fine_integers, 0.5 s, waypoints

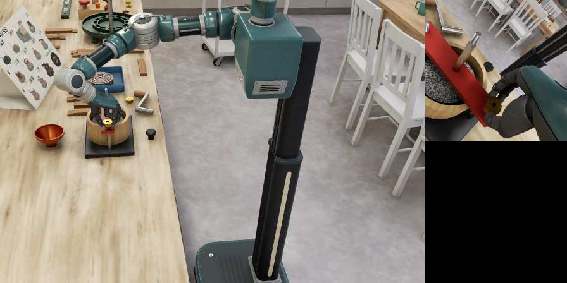R 538 -28 1044, -2 -2 -100, -92 -40 3, 23, tips 15 30 124, 24 68 125, 6 67 124, -10 43 56, -22 42 51. Base. Camera 441 1370 1959, -15 -80 -58, -99 15 6
53822,-2848,104428,26016,-17030,-94,2282,1463,2964,12352,2354,6754,12493,595,6737,12437,-1034,4288,5557,-2190,4200,5083,0,0,0

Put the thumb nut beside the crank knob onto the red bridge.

53770,-2861,104226,13640,-27966,-215,793,1778,5654,11348,2157,5270,12015,565,5427,11931,-1049,4318,5517,-2129,4147,5139,4,-1,0
